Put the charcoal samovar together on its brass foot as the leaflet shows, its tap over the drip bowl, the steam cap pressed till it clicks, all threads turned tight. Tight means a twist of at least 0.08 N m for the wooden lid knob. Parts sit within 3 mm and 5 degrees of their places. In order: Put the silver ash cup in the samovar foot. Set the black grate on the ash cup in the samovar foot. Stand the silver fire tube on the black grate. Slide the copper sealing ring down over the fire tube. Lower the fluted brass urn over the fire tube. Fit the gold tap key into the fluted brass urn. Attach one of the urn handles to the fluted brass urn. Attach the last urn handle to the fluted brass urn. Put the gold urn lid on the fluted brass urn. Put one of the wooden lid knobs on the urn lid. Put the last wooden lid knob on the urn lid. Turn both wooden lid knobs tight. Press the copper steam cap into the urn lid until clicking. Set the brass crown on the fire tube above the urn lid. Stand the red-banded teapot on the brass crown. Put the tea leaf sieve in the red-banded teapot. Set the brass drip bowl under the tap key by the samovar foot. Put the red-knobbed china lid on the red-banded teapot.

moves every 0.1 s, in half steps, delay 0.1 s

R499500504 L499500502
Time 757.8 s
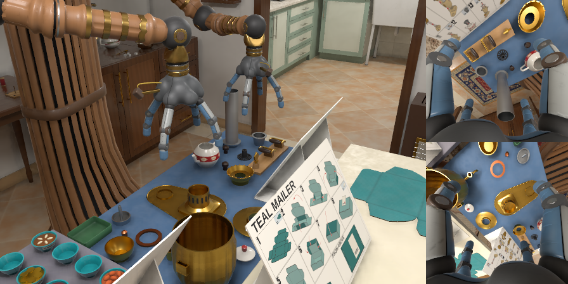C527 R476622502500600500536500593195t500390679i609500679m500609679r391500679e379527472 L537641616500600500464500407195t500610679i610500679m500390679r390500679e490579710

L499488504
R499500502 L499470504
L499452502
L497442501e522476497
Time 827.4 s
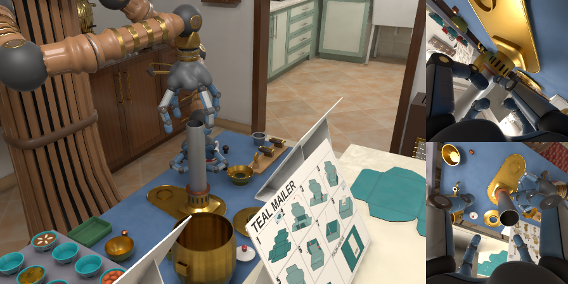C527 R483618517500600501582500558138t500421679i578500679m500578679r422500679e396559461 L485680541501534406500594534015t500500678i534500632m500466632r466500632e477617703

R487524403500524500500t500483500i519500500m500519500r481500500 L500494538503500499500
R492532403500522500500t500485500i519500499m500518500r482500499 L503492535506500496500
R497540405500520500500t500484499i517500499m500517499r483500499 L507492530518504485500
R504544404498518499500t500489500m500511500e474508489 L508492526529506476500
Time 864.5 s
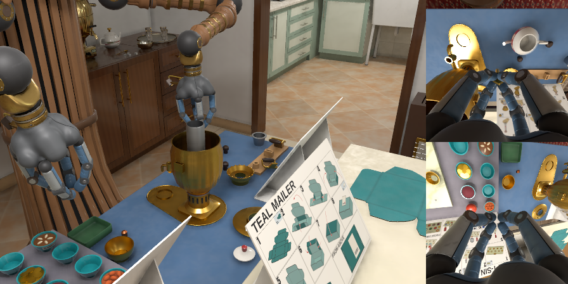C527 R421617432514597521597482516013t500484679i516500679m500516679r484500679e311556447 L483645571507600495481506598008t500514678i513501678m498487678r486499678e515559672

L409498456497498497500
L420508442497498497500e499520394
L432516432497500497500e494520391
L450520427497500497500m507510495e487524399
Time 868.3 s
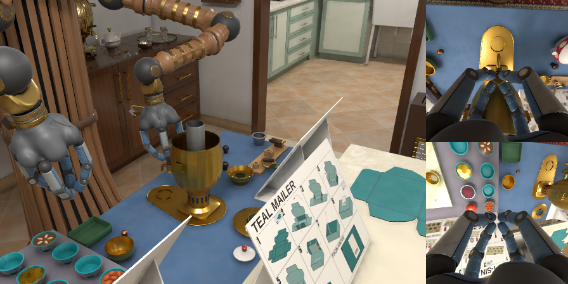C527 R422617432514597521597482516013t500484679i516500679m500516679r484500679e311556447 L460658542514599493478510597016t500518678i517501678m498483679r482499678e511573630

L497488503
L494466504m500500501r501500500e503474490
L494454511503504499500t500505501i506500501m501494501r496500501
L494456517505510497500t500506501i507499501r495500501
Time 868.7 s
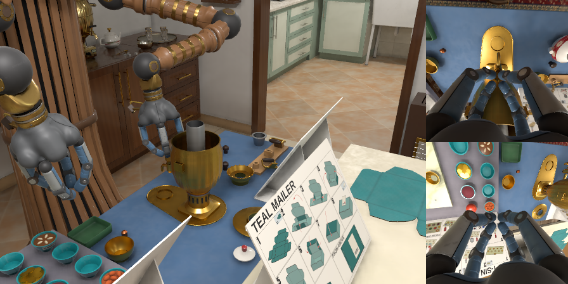C527 R422617432514597521597482516013t500484679i516500679m500516679r484500679e311556447 L459653543515599493479510597016t500518678i518501678m499482678r481499677e511571630

L502460532506518494500t500506501m501494500
L514464553512530489500
L532474569517540487500e517436526
L549488581519544487500e515434543
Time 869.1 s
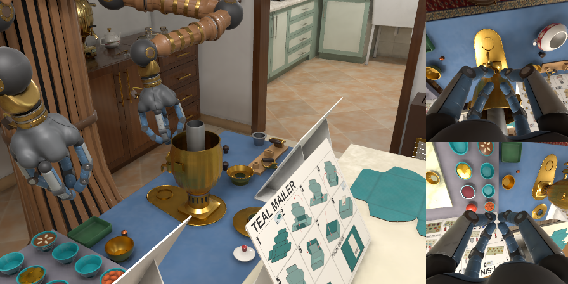C527 R422617432514597521597482516013t500484679i516500679m500516679r484500679e311556447 L461645551520598496497504600029t500524679i524500679m500476679r476499678e514562631

L563502579519542487500e516442556
L575514575518538489500e511450558
L582526565518532489500e509458556
L585534555518528491500e507466551
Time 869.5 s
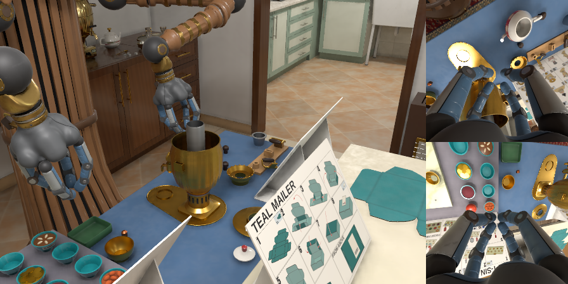C527 R422617432514597521597482516013t500484679i516500679m500516679r484500679e311556447 L476646568528596502528490596029t500524679i524500679m500475679r476499678e517550644

L586540547515526492500e505474544
L589542542513524494500e502482540
L589544535513522494500e502486532
L591548530513520494500e500492519
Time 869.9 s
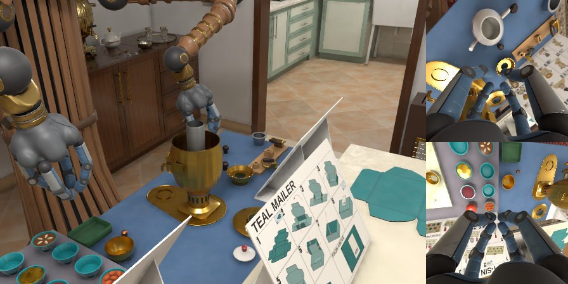C527 R422617432514597521597482516013t500484679i516500679m500516679r484500679e311557447 L496654577534594506545478587029t500524679i524500679m500475679r476499678e518545654

L591550525512518495500e500496513
L590550521510518495500e501500511
L591552517508516494500e501504504
L591554513508516496500
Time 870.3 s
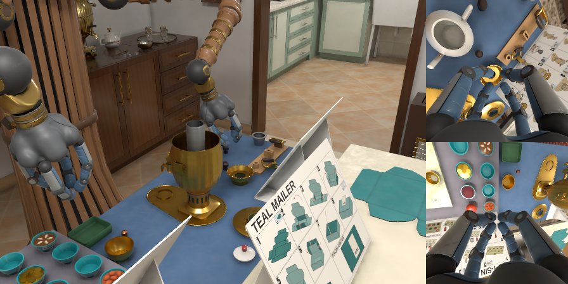C527 R422617432514597521597482516013t500484679i516500679m500516679r484500679e311556447 L516665582538592510556469577029t500524679i524500679m500475679r476499678e518544658

L590552508509516497500
L590552506508514496500
L587554505508512496500
L581552503508512496500e497552497
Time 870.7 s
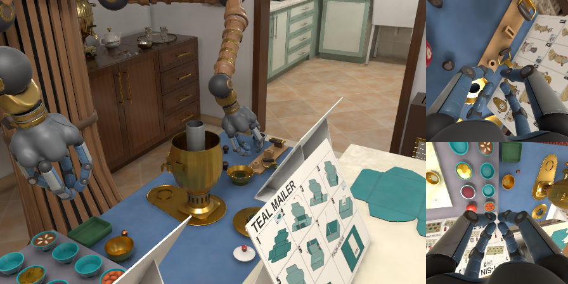C527 R422617432514597521597482516013t500484679i516500679m500516679r484500679e311557447 L536677584541590512563462568030t500524679i524500679m500475679r476499678e518548657

L567542501505510497500e496548505
L546530500501506498500e497532497
L523516499501504498500
L506506500
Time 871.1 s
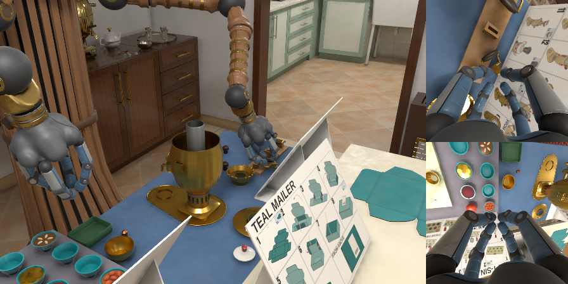C527 R422617432514597521597482516013t500484679i516500679m500516679r484500679e311556447 L549684584542590513567459562030t500524679i524500679m500475679r476499678e517556656

hold
hold
L499502502
hold
hold
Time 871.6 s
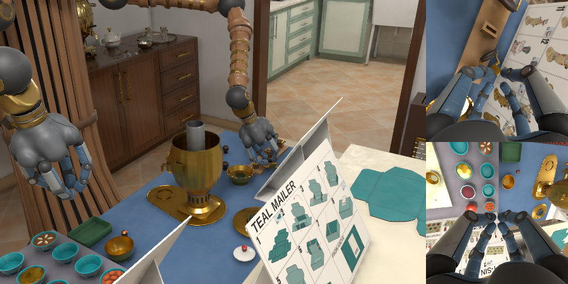C527 R422617432514597521597482516013t500484679i516500679m500516679r484500679e311556447 L550685584543589513567459562030t500524679i524500679m500475679r476499678e517557656

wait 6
L502510501504496495500i498500499e498516487
L504520501509494492500t500496498i493500497m500505498r505501498e495536475
L506524502508496494500t500498500i498500499m500502500r501501500e494540481
L509520505506496496500t500498499i496500499m500504499r503500499e494534494
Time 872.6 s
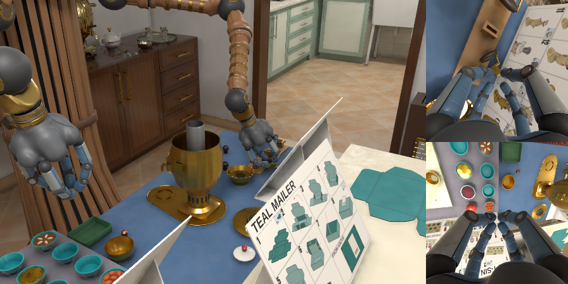C527 R421617432514597521597482516013t500484679i516500679m500516679r484500679e311557447 L550687584545588517564455562028t500524678i523500678m500476678r476500678e517561654

L510520508t500495498i492500496m500508496r508500496
L510524508t500500501i501500501m500500501r500500501
L510522508t500499500i499500500m500502500r501500500
L508520507t500496498i495500498m500506498r505500498
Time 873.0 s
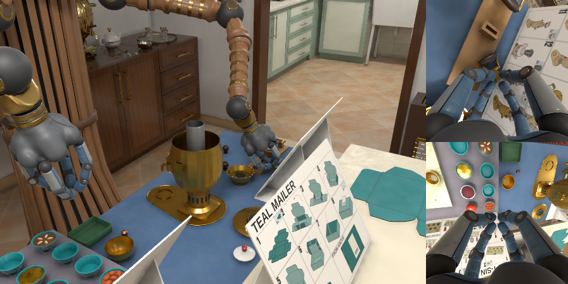C527 R422617432514597521597482516013t500484679i516500679m500516679r484500679e311556447 L553691585546586520562452562018t500519677i516500676m500482676r482500676e515567653

L505512504t500501501i503500502m500498502r498500502
Lm500496502r497500502
Li507499503r495500503
Lt500499501i501499502m501501501r500500501
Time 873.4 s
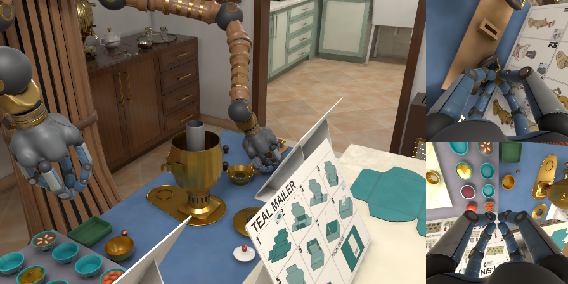C527 R422617432514597521597482516013t500484679i516500679m500516679r484500679e311556447 L554694585546586520562452562020t500520678i518501678m499481678r480500678e515568653

Lt500499500i497499501m500505500r504500500
Lr505500500
Lt500501500i494500500m500506500r505500500
Lt500501500i494500500m500506500r505500500
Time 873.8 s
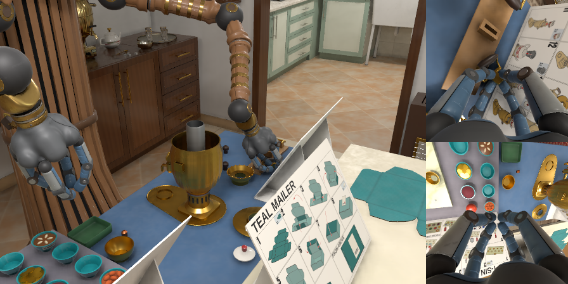C527 R421617432514597521597482516013t500484679i516500679m500516679r484500679e311557447 L554694585546586520562452562019t500520679i519500679m500481679r481500679e515568653

Lt500498499i496500498m500503498r503500498
Lt500493497i490499494m501509494r510500494
Lt500489494i485499489m501514490r515500490
Lt500489494i483498489m501516490r517501490
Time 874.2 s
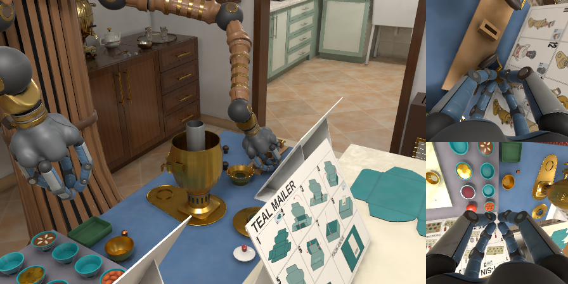C527 R422617432514597521597482516013t500484679i516500679m500516679r484500679e311557447 L554694585546586520562452562014t500519678i515502679m499486678r484499679e515568653

Li485497491
Li487496493
Li488495493r514502492
hold
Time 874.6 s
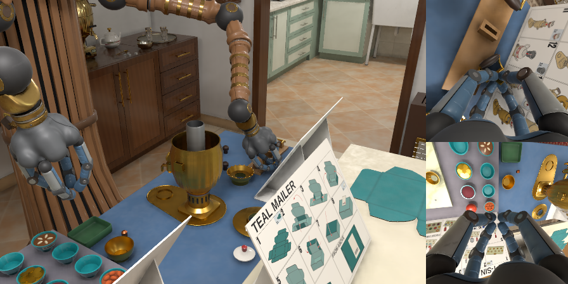C527 R421617432514597521597482516013t500484679i516500679m500516679r484500679e311557447 L554694585546586520562452562009t500516677i512503677m498487677r486499677e515568653

hold
L499494504
L496484505i488493493r514503492
L493476508
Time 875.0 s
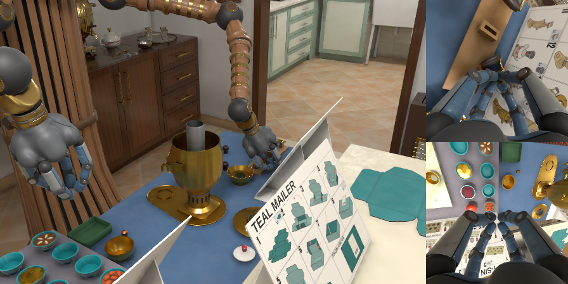C527 R422617432514597521597482516013t500484679i516500679m500516679r484500679e311557447 L554692585547586520562452562007t500515676i511503676m499488677r487499677e515568653

L488472511
L486466512i490500493r514503491
L480462515e505468510
L481468513
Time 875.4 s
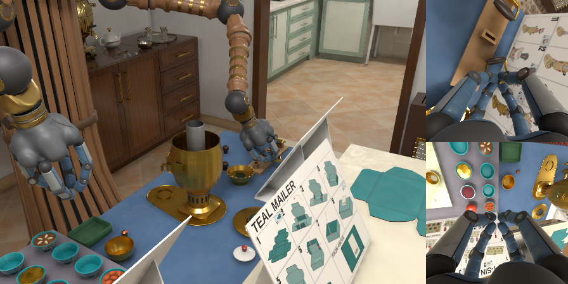C527 R422617432514597521597482516013t500484679i516500679m500516679r484500679e311557447 L551686587547586520562452562005t500515676i509501675m500491675r487499677e516563657

L488478511
L494490506
hold
hold
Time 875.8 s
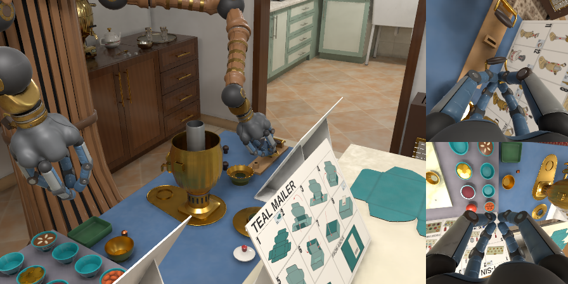C527 R421617432514597521597482516013t500484679i516500679m500516679r484500679e311556447 L549681589547586520563452562005t500515676i509502675m499491675r487499677e517559659

hold
hold
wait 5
L494496500503494499500
L488488498506486500500
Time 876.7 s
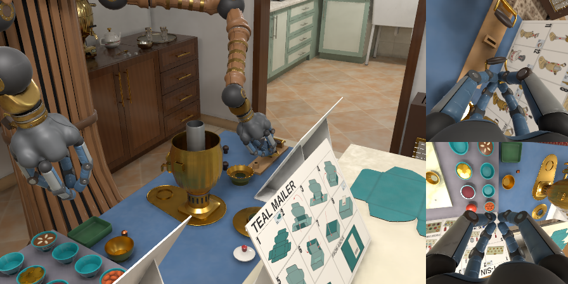C527 R422617432514597521597482516013t500484679i516500679m500516679r484500679e311556447 L549681589546586520562452562005t500515676i509502675m499491675r487499677e517559659

L482482496508478501500
L478480497510472501500
L475478494514470502500
L475476494516466503500
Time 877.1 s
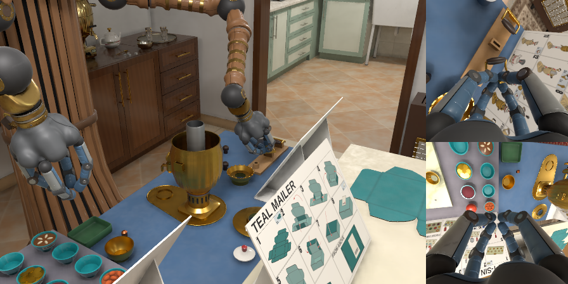C527 R422617432514597521597482516013t500484679i516500679m500516679r484500679e311556447 L545678588542585531553449568005t500515676i510502675m499491675r487499677e517560653

L475478494516464503500e494506441
L476478496515464505500
L478478495515466507500
L478480497515466507500
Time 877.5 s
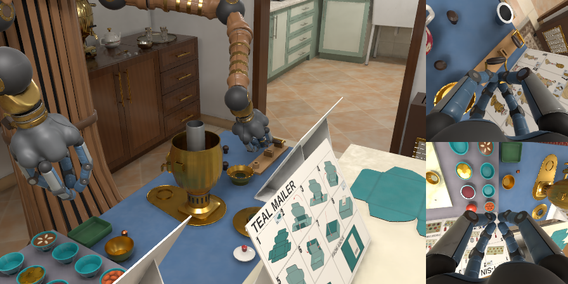C527 R422617432514597521597482516013t500484679i516500679m500516679r484500679e311556447 L540672587529582550536442573005t500515676i510502675m499491675r487499677e516561642

L478480497513464506500t499493496r514502492
L480482498512464508500
L480482496511466510500e490514461
L480484498511466510500e490500453
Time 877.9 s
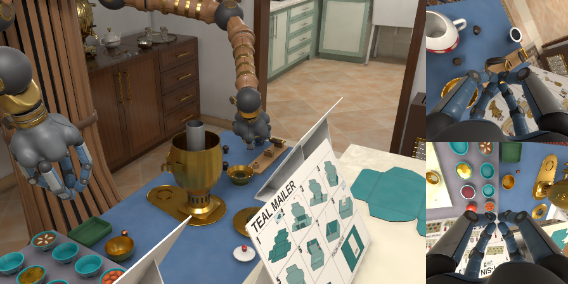C527 R422617432514597521597482516013t500484679i516500679m500516679r484500679e311556447 L534667586510577563519437575005t500515676i509502675m499491675r487499677e514565634

L479484500511466510500e490492453
R500500506501498498500t500497500i503500500m500503500r497500500 L479482500511466512500e490498461
R507502530502492492500t500492500i509500500m500509500r491500500 L479482500509464511500e492498461
R517502558504486487500t500490500i510500500m500510500r490500500 L481484500508464513500e490500472
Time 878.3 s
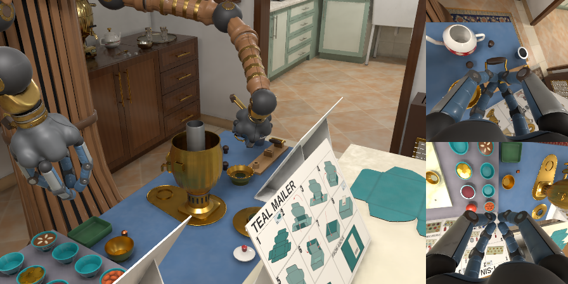C527 R422617432515597522597482517014t500483679i516500679m500516679r483500679e311557447 L529663586487572568506432573005t500515676i509502675m499491675r487499677e512565627

R525504584506480481500 L481482500506466513500e492510479
R529504600507476477500 L479484500506466513500e492512485
R530502607508474475500 L479484501506464515500e494504481
R532504607508474475500 L477484501504464514500
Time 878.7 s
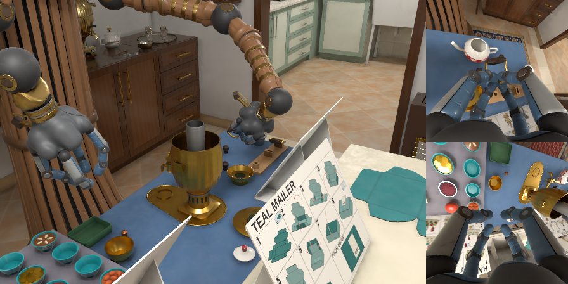C527 R427618448523593528590468529033t500474679i526500679m500526679r474500679e308564449 L524659585462566565493428569005t500515676i509502675m499491675r487499677e511565624

R532504607506476475500e505552512 L477480501504466514500
R532504607506478475500e506552513 L476482503503466516500
R532502607506478475500e515554513 L474482502501464517500
R532502607504478474500e514556515 L472480501499464516500
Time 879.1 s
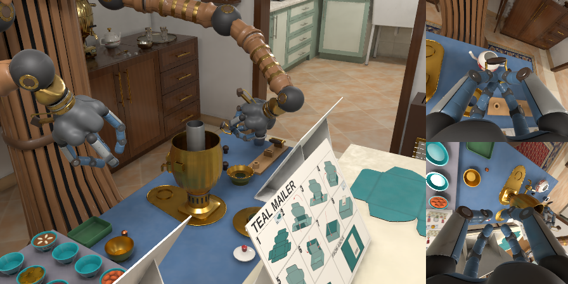C527 R435618472534586537576452543033t500473679i526500679m500526679r474500679e308576452 L518655584440559554483424563005t500515676i509502675m499491675r487499677e511567626

R532502607504480474500e518556516 L470480501499464515500
R532502607502480473500e522556518 L470480503499464515500
R532504607502480473500e524558518 L468478502497464516500
R534504608503482472500e527558521 L466476501497464516500t499493496r514501492
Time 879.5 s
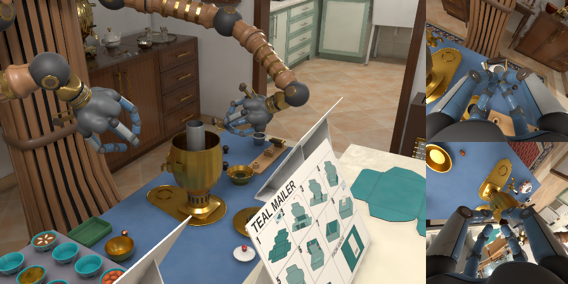C527 R442618495543578545558438553033t500473679i526500679m500526679r474500679e310588456 L511650583422551536475422558005t500515676i509502675m499491675r487499677e513570637

R535502606501482471500 L464474501495464515500t499493496m501510494
R533504605499482470500 L462474500493464515500t499493496
R533506605500482468500 L460472500493464516500t499493496
R535506606500482466500e531560533 L458472501493464516500t499493496
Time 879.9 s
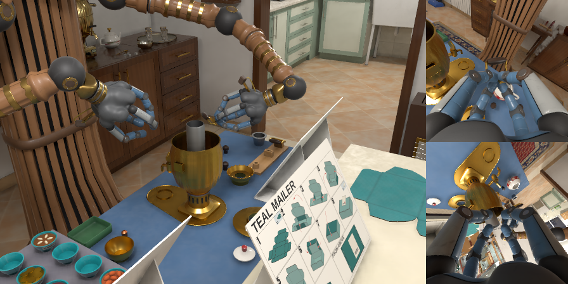C527 R450618518552568552535428559033t500473679i526500679m500526679r474500679e316601461 L503644581411543512469421553005t500515676i510502675m500491675r487499677e514572654

R536506604499484466500e533558534 L460470500492466512500t499493496
R536510602497484463500e533562542 L461472498492468510500t499493496
R536512602497484459500e530566550 L465476499492474510500t499493496
R537516600495484456500 L471480499493480508500t498493496
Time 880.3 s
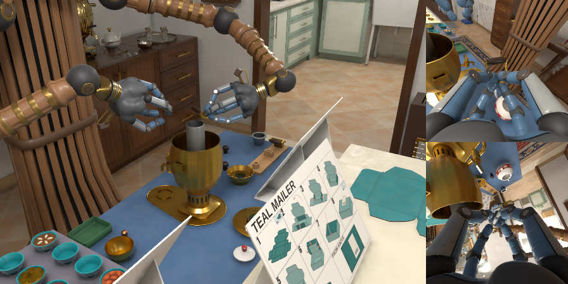C527 R459619541560554559507423563033t500473679i526500679m500526679r474500679e322614469 L494637580407535487463421549005t500515676i510502675m500491675r487499677e512575674

R537518592495486456500 L477484499494484506500t498493496
R533520578495488456500 L484490499496488505500t498493496
R525520552495492465500 Lt498493496
R513516530497496476500 Lt498493496
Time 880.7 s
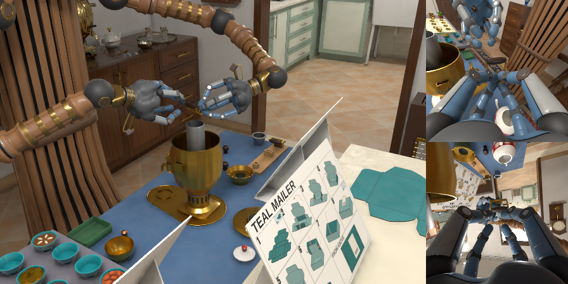C527 R468622562567536565475428565033t500473679i526500679m500526679r474500679e327627481 L490633579408530475461421547005t500515676i510502675m500491675r487499677e508578684

R505510510499498489500 L496500499t498493496
Lt498493496
Lt498493496
Lt498493496
